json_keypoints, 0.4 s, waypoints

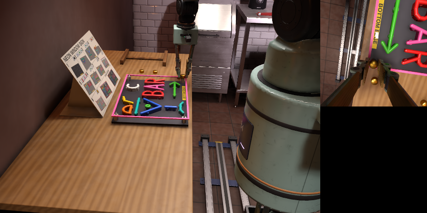R 324 -738 70, 0 0 -100, 100 5 0, 26. Base. Camera 330 779 694, 6 -87 -48, -100 -8 2
{"arm": {"points": [324.1, -738.3, 189.9, 301.5, -739.6, 69.9, 347.1, -737.3, 70.0]}, "base": [0.0, 0.0, 0.000]}

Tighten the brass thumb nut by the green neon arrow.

{"arm": {"points": [324.4, -738.3, 189.8, 309.7, -731.0, 69.8, 339.2, -746.0, 69.9]}}
